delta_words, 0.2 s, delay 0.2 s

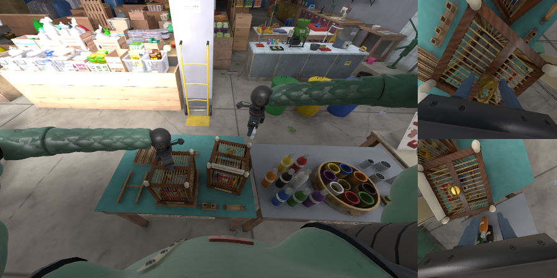R 218 533 519, -1 100 0, 29 0 96, 42. L -203 644 379, -1 100 0, 37 0 -93, 54. Base. Head -7 49. Camera 1685, 0 76 65, 100 0 0

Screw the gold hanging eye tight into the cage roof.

R right 0 L right 1 tipaway 0 close 54 B500500500 E501500
